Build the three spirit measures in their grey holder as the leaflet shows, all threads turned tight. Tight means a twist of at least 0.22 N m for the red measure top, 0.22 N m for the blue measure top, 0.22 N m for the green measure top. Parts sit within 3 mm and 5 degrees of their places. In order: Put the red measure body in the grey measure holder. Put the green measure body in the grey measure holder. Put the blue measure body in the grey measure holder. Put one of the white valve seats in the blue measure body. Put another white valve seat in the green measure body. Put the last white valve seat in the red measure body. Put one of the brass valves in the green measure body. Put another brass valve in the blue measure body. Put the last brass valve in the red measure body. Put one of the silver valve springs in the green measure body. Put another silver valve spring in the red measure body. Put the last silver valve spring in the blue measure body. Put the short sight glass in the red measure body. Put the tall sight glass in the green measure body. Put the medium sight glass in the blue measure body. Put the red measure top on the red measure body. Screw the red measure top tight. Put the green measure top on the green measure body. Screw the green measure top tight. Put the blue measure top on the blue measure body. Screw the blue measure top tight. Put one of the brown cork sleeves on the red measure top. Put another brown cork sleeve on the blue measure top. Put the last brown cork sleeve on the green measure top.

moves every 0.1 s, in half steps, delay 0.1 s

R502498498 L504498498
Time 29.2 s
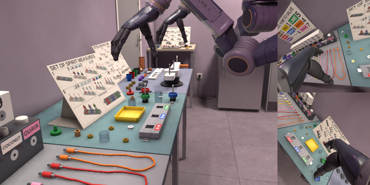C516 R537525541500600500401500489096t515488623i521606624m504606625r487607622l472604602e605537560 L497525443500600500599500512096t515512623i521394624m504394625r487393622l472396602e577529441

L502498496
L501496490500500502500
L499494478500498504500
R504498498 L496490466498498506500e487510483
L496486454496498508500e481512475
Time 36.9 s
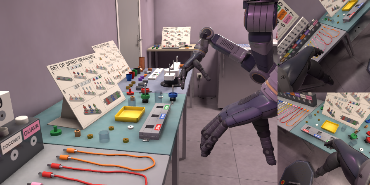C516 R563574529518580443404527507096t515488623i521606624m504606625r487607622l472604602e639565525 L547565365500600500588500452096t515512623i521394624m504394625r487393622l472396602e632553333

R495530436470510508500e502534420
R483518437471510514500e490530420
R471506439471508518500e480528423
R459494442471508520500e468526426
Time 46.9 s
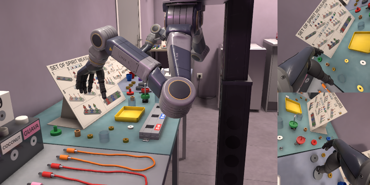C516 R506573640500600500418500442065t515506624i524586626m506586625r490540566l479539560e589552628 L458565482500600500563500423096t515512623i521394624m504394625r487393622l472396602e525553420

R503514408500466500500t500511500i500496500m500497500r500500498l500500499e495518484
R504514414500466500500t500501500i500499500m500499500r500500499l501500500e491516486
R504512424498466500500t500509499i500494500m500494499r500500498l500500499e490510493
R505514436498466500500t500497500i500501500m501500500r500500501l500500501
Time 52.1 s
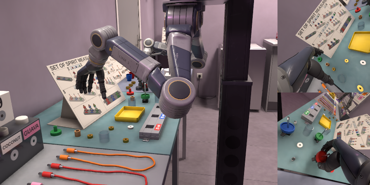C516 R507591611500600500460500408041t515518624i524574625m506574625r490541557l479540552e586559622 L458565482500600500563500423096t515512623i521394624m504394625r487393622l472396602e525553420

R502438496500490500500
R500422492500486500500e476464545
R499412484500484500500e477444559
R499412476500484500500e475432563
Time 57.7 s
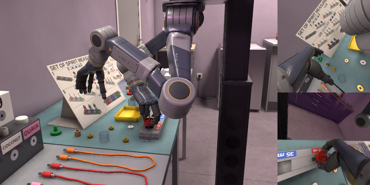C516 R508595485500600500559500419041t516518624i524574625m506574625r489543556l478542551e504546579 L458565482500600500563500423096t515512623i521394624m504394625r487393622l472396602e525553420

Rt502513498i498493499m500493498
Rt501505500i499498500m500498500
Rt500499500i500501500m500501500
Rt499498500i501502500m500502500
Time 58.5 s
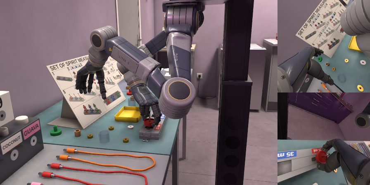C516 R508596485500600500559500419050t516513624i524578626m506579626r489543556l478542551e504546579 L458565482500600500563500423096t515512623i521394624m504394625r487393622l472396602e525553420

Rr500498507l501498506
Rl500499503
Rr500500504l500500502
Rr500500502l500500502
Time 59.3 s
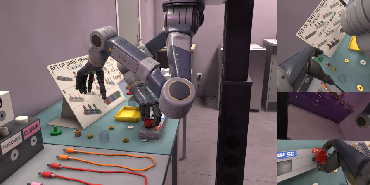C516 R508596485500600500559500419054t515512624i524581626m506581626r490541565l478540558e504546579 L458565482500600500563500423096t515512623i521394624m504394625r487393622l472396602e525553420

hold
hold
R502500504l500500501
hold
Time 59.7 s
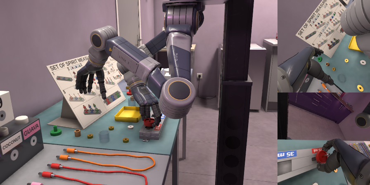C516 R508596485500600500559500419054t515512624i524581626m506581626r490541566l479539559e504546580 L458565482500600500563500423096t515512623i521394624m504394625r487393622l472396602e525553420

hold
hold
hold
Li501500500r500508501l500501501
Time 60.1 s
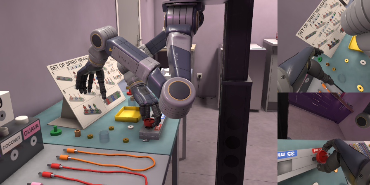C516 R508596485500600500559500419054t515512624i524581626m506581626r490541566l478539560e504546580 L458565482500600500563500423096t515512623i521394624m504394625r487393622l472396602e525553420

Li502500500m501500500r500538496l502520507
Lm502500500r502563471l505552499
Li502500500r502555450l507563472
Lr502529450l505543453
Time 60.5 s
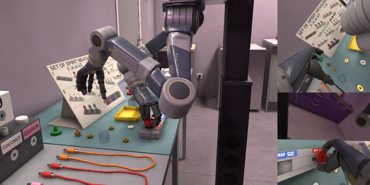C516 R508596485500600500559500419054t515512624i524581626m506581626r490541566l478539560e504546580 L458565482500600500563500423096t515512623i523395624m505394625r487431617l473418609e525553420

Lr501506474l502516460
Ll500501483
Lr501500498l501500497
R504488502 Lr500499497l501500498
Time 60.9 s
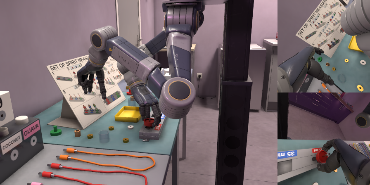C516 R508596485500600500559500419054t515512624i524581626m506581626r490541566l478539560e504546580 L458565482500600500563500423096t515512623i524395624m506394625r490460570l478462563e525553420

R504470502
R502452500 Lr500500498
R502442500e482472499 Ll500500498
R500442506e482472503
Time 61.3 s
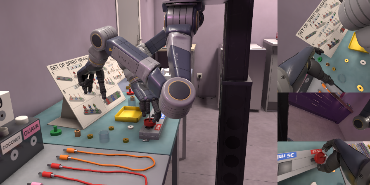C516 R508588485500600500559500419054t515512624i524581626m506581626r490541566l478539560e501542580 L458565482500600500563500423096t515512623i524395624m506394625r490460567l479462561e525553420

R501452516500504500500e491482512
R500460532500510500500e498490532
R497464552500514500500e505496554 Ll500499500
R494464572500518500500e514500571
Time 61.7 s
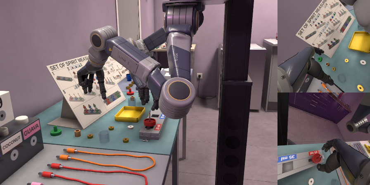C516 R508579488500600500556500417054t515512624i524581626m506581626r490541566l478539560e500539584 L458565482500600500563500423096t515512623i524395624m506394625r490460566l479462560e525553420

R490464587500524498500e522500585
R491464595500526498500
R491462595502528500500
R491462595502530500500 L507498510500502500500t500492501i500511501m500508500
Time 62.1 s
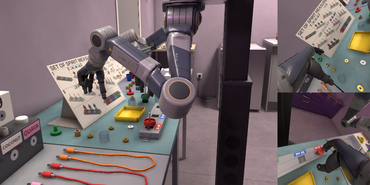C516 R505571507500600499541499409054t515512624i524581626m506581626r490541566l478539560e505540602 L458565482500600500563500423096t515512623i524395624m506394625r490460566l479461560e525553420

R491464595500530500500e552496583 L513496523500508500500t500488501i500515501m500512500
R489462597500530500500 L522498543500516500500t500488501i500514500m500512500
R489462597502532500500 L529502561500520500500t500488500i500511500m500512500
R491462597502534498500 L536506574500526500500t500489500i500505500m500511500
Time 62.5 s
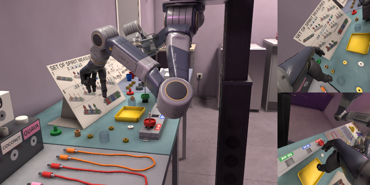C516 R503562528500600499519499402054t515512624i524581626m506581626r490541566l478539560e517540621 L460565487500600500558500419079t515501624i524409625m506404625r490460566l479461560e523553421

R489460595502534498500 L542510582500530500500t500494500i500504500m500505500
R489460595502532500500e569486553 L545510588500532500500t500499500i500501500e453500520
R489462595502532500500e571484548 L545510590500534500500t500494500i500504500m500502500r500500499l500500499e443496523
R491462595500534500500e568486541 L545508588500534502500t500498500i500501500r500500499l501500500e440498531
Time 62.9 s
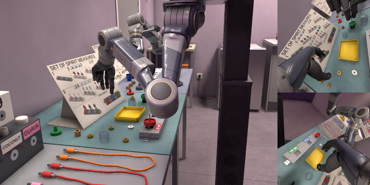C516 R500554549500600500493500400054t515512624i524581626m506581626r490541566l478539560e533538634 L469567505500600500539500408063t515493624i524415625m506413625r490460566l479461560e514554425

R491460595500534500500 L545508588502532502500t500493500i500503500m500504500l500500499e438498539
R493458592502534500500 L545506590502532500500t500501500i500499500m500501500r500500501l501500500
R493460592502532498500 L545506590500532500500
R493460592500532498500 L543508588500532500500
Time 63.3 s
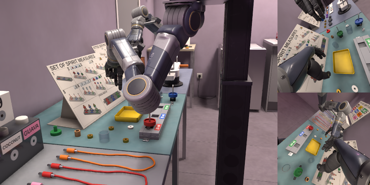C516 R498545570500600500466499406054t515512624i524581626m506581626r490541566l478539560e549536642 L478569525500600500514500401056t515488624i524417625m506416625r490460566l479461559e499553433

R493458592500532500500 L543508588502530500500
R495460592502530500500e545474516 L545504588502530500500
R495462590502530500500e543472516 L545504588502532500500
R494466584502526500500 L547504588502534500500
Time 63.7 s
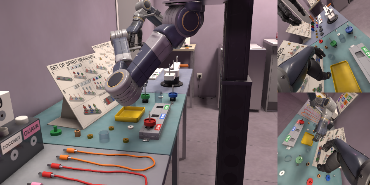C516 R496536591500600499445499417054t515512624i524581626m506581626r490541566l478539560e560532645 L488570545500600499490499401059t515490624i524416625m506416625r490460566l479461559e485551449

R496474574500522500500 L546502586502532500500
R495484558500518500500 L544502584502532500500e467476590
R498496538502512500500 L544504584502532500500e475474591
R499502520502506500500 L540508576502528500500e486480585
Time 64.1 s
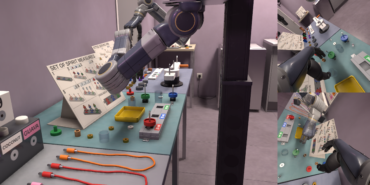C516 R494531610500600499430499429054t515512624i524581626m506581626r490541566l478539560e567529647 L499571567500600499462499408059t515490624i524416625m506416625r490460566l479461559e475545475

R500502506 L535510564502524500500
L526512547502520500500
L518514529502514500500
L511514513502508500500
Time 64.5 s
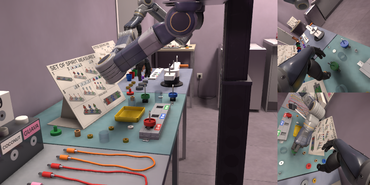C516 R494531612500600500429500430054t515512624i524581626m506581626r490541566l478539560e567529647 L505574580500600499447499415059t515490624i524416625m506416625r490460566l479461559e474543486

L504510504
L502506498
hold
hold
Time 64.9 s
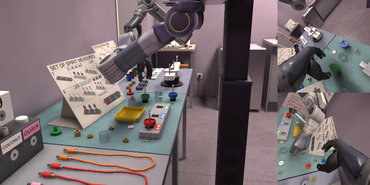C516 R494531611500600500429500430054t515512624i524581626m506581626r490541566l478539560e567529647 L507576582500600500444500417059t515490624i524416625m506416625r490460566l479461559e475544489

L502500498
hold
hold
hold
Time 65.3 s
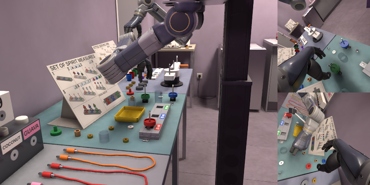C516 R494531612500600500429500430054t515512624i524581626m506581626r490541566l478539560e567529647 L507577582500600500444500417059t515490624i524416625m506416625r490460566l479461559e475544489

hold
hold
R502498494
hold
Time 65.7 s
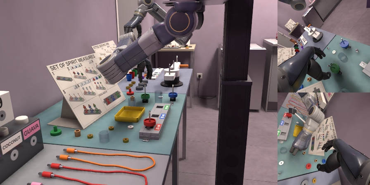C516 R494531611500600500429500430054t515512624i524581626m506581626r490541566l478539560e567529647 L507577582500600500444500417059t515490624i524416625m506416625r490460566l479461559e475544488

hold
R502498496
hold
hold
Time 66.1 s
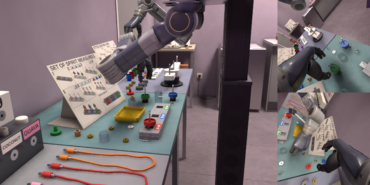C516 R494531611500600500429500430054t515512624i524581626m506581626r490541566l478539560e567529647 L507577582500600500444500417059t515490624i524416625m506416625r490460566l479461559e475544488

L500506496
L500512494500500502500
L500522494
L502530496
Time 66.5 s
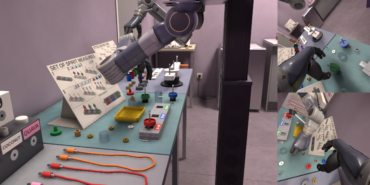C516 R494531611500600500429500430054t515512624i524581626m506581626r490541566l478539560e567529647 L506579582500600500444500417059t515490624i524416625m506416625r490460566l479461559e476545488

L502536498
L500540498
L500540498e508512494
L502538498e508510494
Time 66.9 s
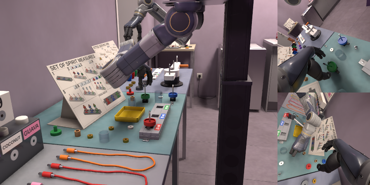C516 R494531611500600500429500430054t515512624i524581626m506581626r490541566l478539560e567529647 L506586582500600500444500417059t515490624i524416625m506416625r490460566l479461559e478548487

L502540498
L502538498
L502532496
L502522496
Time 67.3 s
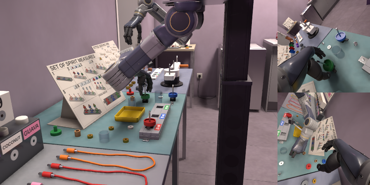C516 R494531611500600500429500430054t515512624i524581626m506581626r490541566l478539560e567529647 L506596582500600500444500417059t515490624i524416625m506416625r490460566l479461559e481552485

L502514498
L500508498
L502504498
L502500498
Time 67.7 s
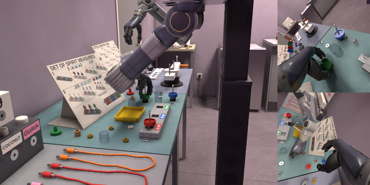C516 R494531611500600500429500430054t515512624i524581626m506581626r490541566l478539560e567529647 L506599581500600500444500417059t515490624i524416625m506416625r490460566l479461559e482553485

hold
Lt500497500i500503500m500503500
Lt500495500i500505500m500505500
Li500505500
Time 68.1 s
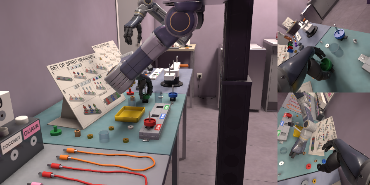C516 R494531611500600500429500430054t515512624i524581626m506581626r490541566l478539560e567529647 L506599582500600500444500417059t515490624i524416625m506416625r490460566l479461559e482553485

Lt500495500i500505500m501505500
Lt500496500i500505500m501505500
Lt500496500i500505500m500505500
Lt500496500i500505500m500505500
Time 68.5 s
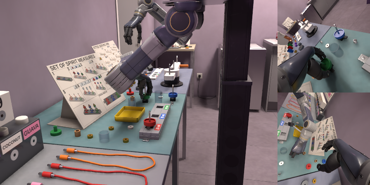C516 R494531611500600500429500430054t515512624i524581626m506581626r490541566l478539560e567529647 L506599582500600500444500417045t515484624i524423625m507423625r490460566l479461559e482553485

Lt500501500i500501500m500505500
Lt500495499i500502499m500502499r500500499
Lt501487498i499505499m500504498r500500497l500500498
Lt501480497i499508499m500506498
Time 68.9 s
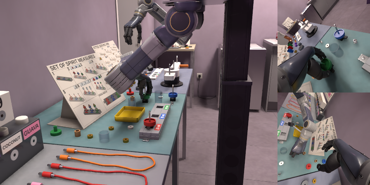C516 R494531611500600500429500430054t515512624i524581626m506581626r490541566l478539560e567529647 L506599582500600500444500417043t515484624i524425625m506426625r490460566l479461559e482553485

L502494498t501482497i499508499r500500497l500500497
L502486498t501483497i499510499m500509498r500500497
L502478498i499511498r500500497l501500498
L502472498r500500497l501499498
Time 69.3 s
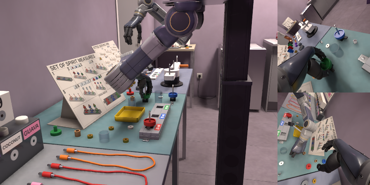C516 R494531611500600500429500430054t515512624i524581626m506581626r490541566l478539560e567529647 L506598582500600500444500417041t515481624i524425625m507425625r490460563l479461556e481552485

L500472498i499510498r500500497l500499498
L502476498
L502486498r500499497l500500498
hold
